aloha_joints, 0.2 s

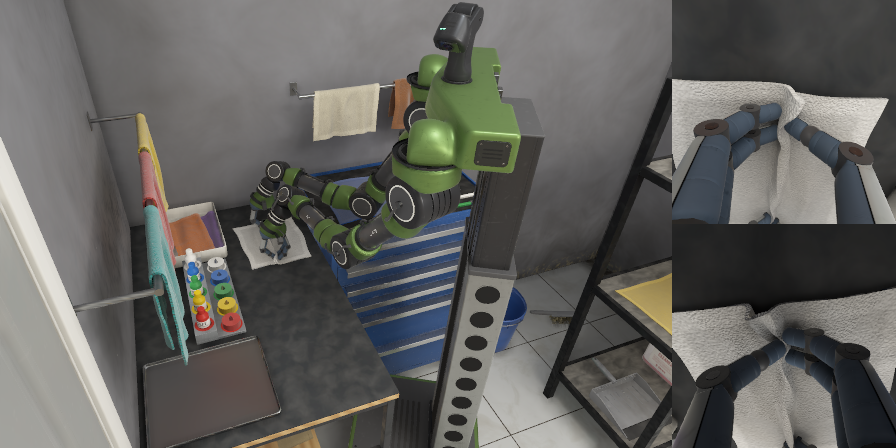R joints 15 22 79 27 -73 134, 641 -322 17, -2 -1 -100, -87 -49 2, 0, tips 0 -7 142, 12 7 144, -12 7 144. L joints -45 34 60 -38 -84 -104, 552 -160 17, -1 -1 -100, 87 50 -2, 2, tips 0 9 142, 12 -11 144, -12 -10 144. Torso joints 687. Base. Camera 104 1129 1104, 15 -80 -58, -98 -18 0
[-0.787, 0.586, 1.052, -0.659, -1.458, -1.814, 0.01, 0.000, 0.009, 0.142, 0.012, -0.011, 0.144, -0.012, -0.010, 0.144, 0.259, 0.380, 1.383, 0.477, -1.273, 2.340, 0.00, 0.000, -0.007, 0.142, 0.012, 0.007, 0.144, -0.012, 0.007, 0.144, 0.687, 0.000, 0.000, 0.000]

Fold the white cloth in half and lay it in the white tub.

[-0.786, 0.586, 1.050, -0.659, -1.456, -1.814, 0.00, 0.000, -0.015, 0.127, 0.012, 0.009, 0.135, -0.012, 0.009, 0.135, 0.258, 0.384, 1.378, 0.477, -1.270, 2.340, 0.00, 0.000, 0.015, 0.127, 0.012, -0.011, 0.134, -0.012, -0.012, 0.134, 0.687, 0.000, 0.000, 0.000]
